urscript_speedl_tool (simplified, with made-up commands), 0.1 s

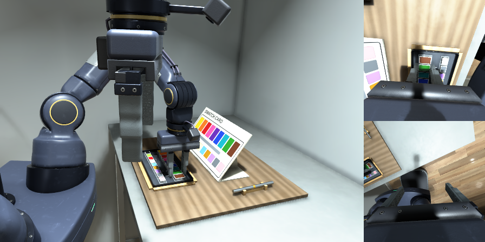R -49 119 317, 0 100 0, 1 0 -100, 110. L 0 374 681, -1 100 1, -94 -1 -34, 29. Base. Camera 406, 1 31 95, 100 -4 0

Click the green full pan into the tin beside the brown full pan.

right: speedl(in_tool([0.007, -0.001, 0.002, 0.00, 0.00, 0.00]), a=5)
right: rq_move(0)
left: speedl(in_tool([0.001, -0.004, -0.047, 0.05, -0.03, -0.06]), a=5)
left: rq_move(165)
set_base([0.000, 0.000, 0.00])
